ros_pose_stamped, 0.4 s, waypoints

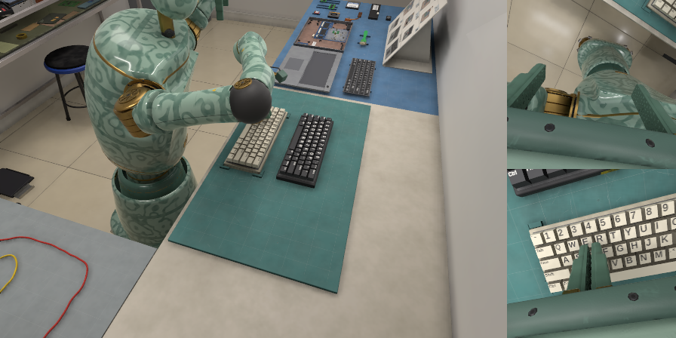R 456 -52 63, 25 -6 -97, -27 -96 -1, 3. L 300 176 292, 0 0 -100, 0 -100 0, 110. Base. Camera 479 -936 697, -5 71 -70, 100 7 0
right_pose: {position: {x: 0.4563, y: -0.0519, z: 0.0632}, orientation: {x: 0.982, y: -0.134, z: 0.131, w: 0.015}}
right_gripper: {position: 0.0030}
left_pose: {position: {x: 0.3005, y: 0.1761, z: 0.2924}, orientation: {x: 1.000, y: 0.001, z: -0.001, w: 0.001}}
left_gripper: {position: 0.1100}
base: {forward: 0.0000, left: 0.0000, turn_left: 0.000}

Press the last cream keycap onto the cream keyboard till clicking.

right_pose: {position: {x: 0.4564, y: -0.0520, z: 0.0501}, orientation: {x: 0.982, y: -0.134, z: 0.131, w: 0.015}}
right_gripper: {position: 0.0065}
left_pose: {position: {x: 0.3007, y: 0.1761, z: 0.2922}, orientation: {x: 1.000, y: 0.001, z: -0.001, w: 0.001}}
